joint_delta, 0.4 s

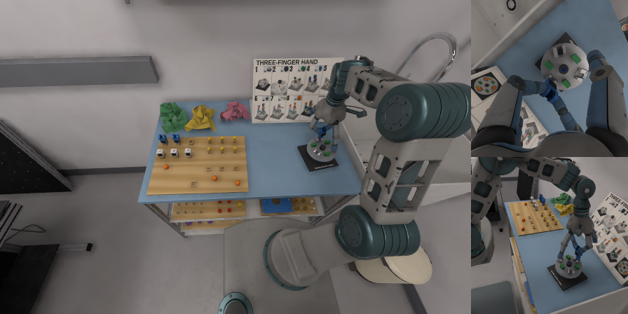R joints 77 -77 24 95 16 56 -115, 523 -219 147, 8 -15 -99, -19 97 -16, 21, tips 0 -20 154, 97 0 156, 0 19 156, -98 0 155. Torso joints 591. Base. Head -2 57. Camera 10 161 731, 55 -2 -83, -3 -100 0

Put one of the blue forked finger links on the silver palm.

R504498502506482493511485t500523487i500500500m500465475r500500500 B500500500 E499499
